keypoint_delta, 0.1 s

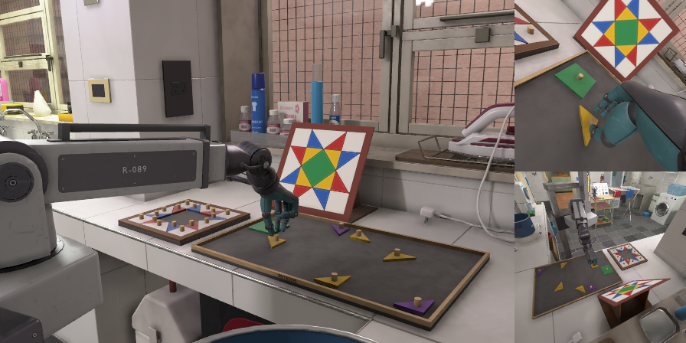R 38 392 1115, 0 100 0, 59 0 81, 23, tips 14 29 122, 24 66 123, 6 66 122, -8 32 78, -18 32 70. Base. Camera 1307, -1 21 98, 100 3 0

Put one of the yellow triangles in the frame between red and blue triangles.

R500506501498499496503499503t500500500i500500500m500500500r500500499l500500500
